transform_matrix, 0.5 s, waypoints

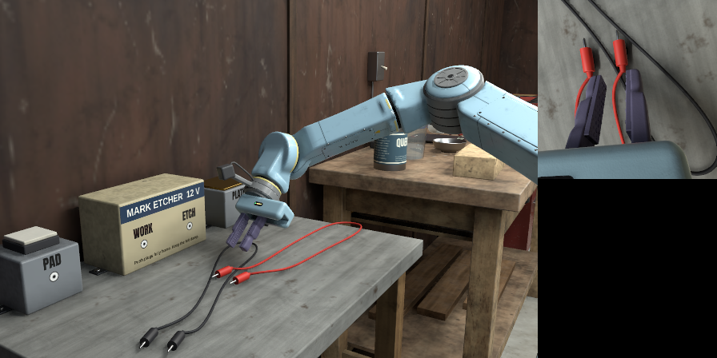R 673 29 51, 8 73 -68, 99 -11 0, 21. Base. Camera 133 735 372, 54 -81 -23, -84 -55 -1
matrix: 0.081 0.993 0.081 0.673 0.676 -0.115 0.728 0.029 0.732 -0.004 -0.681 0.051; gripper: 0.021
base: 0.000 0.000 0.000

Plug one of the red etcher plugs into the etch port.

matrix: 0.086 0.992 0.087 0.676 0.676 -0.123 0.727 0.063 0.732 -0.004 -0.681 0.021
